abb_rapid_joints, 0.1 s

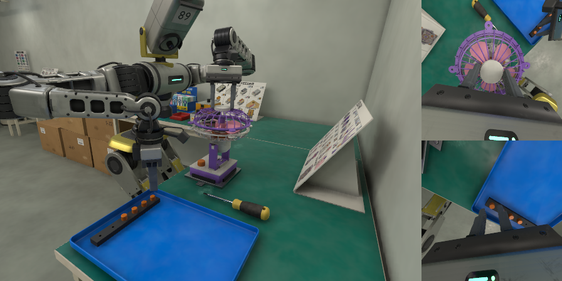R joints 103 103 -112 139 81 -86 -1, 247 -362 69, 0 0 -100, 60 -80 0, 26. L joints 102 0 -75 92 -84 90 26, 354 -126 256, 9 -24 -97, -93 -37 0, 51. Torso joints 324. Base. Camera 575 -789 375, -34 88 -33, 93 37 3
T_ROB_R: MoveAbsJ [103.3,103.3,-111.8,138.6,81.5,-86.2,-0.7], vmax, fine, tool0;
T_ROB_R: g_MoveTo 26.0;
T_ROB_L: MoveAbsJ [101.9,0.1,-75.3,92.1,-83.8,90.4,25.9], vmax, fine, tool0;
T_ROB_L: g_MoveTo 50.6;
Set_torso [323.7];
Set_base [0.0,0.0,0.0];

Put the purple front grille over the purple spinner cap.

T_ROB_L: MoveAbsJ [101.8,0.2,-75.4,92.5,-83.9,90.3,26.0], vmax, fine, tool0;
T_ROB_L: g_MoveTo 40.8;
Set_base [0.1,0.0,0.0];
